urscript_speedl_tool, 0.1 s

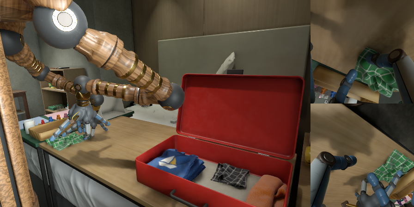R -396 375 974, -22 94 26, -61 -34 72, 40, tips 0 -30 179, 146 0 157, 0 30 179, -146 0 158. L -474 474 1230, -42 86 29, 53 49 -69, 35, tips 0 25 177, 140 0 163, 0 -30 178, -146 0 157. Base. Camera 502, -1 23 97, 100 4 0

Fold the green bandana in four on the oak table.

speedl(in_tool([0.000, 0.000, 0.000, 0.00, 0.00, 0.00]), a=5) # right
rq_move(203) # right
set_thumb([0.000, 0.000, 0.000]) # right
set_index([0.000, 0.000, 0.000]) # right
set_middle([0.000, 0.000, 0.000]) # right
set_ring([0.000, 0.000, 0.000]) # right
speedl(in_tool([0.054, 0.013, -0.013, 0.00, 0.00, 0.00]), a=5) # left
rq_move(194) # left
set_thumb([0.000, 0.013, 0.004]) # left
set_index([0.000, 0.000, 0.000]) # left
set_middle([0.000, 0.000, 0.000]) # left
set_ring([0.000, 0.000, 0.000]) # left
set_base([0.000, 0.000, 0.00])
